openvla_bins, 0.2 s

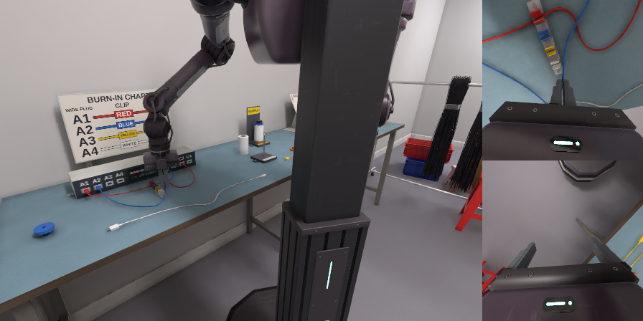R 515 -61 1055, 1 93 37, -97 -8 21, 110. L -275 85 855, 1 93 37, 96 -11 27, 3. Base. Camera 1230, -1 -93 -37

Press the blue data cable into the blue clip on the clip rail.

128 128 128 128 128 128 255 109 123 126 129 172 146 0 128 128 128
